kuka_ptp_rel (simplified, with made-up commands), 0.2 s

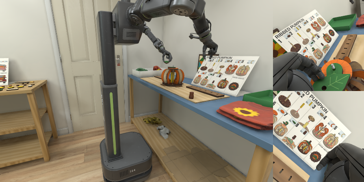R joints 59 82 -72 118 53 -52 47, 482 -353 1062, 0 0 -100, 100 0 0, 22, tips 12 15 104, 12 63 105, 5 37 62, -8 33 55, -18 33 50. L joints 109 37 -142 114 27 -8 96, 463 71 1024, -16 -29 -94, -79 61 -5, 35, tips 13 -12 104, 20 -58 105, 5 -61 106, -9 -36 47, -18 -35 43. Torso joints 860. Base. Camera -242 -980 1088, 34 90 -28, 94 -35 -1

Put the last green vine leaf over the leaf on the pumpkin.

R: PTP_REL {A1 0.00, A2 0.06, A3 0.00, A4 0.12, A5 -0.06, A6 -0.02, A7 0.08}
R: GRIP(22.0)
L: PTP_REL {A1 -5.64, A2 -3.49, A3 5.91, A4 -4.77, A5 1.07, A6 -0.44, A7 3.18}
L: GRIP(20.4)
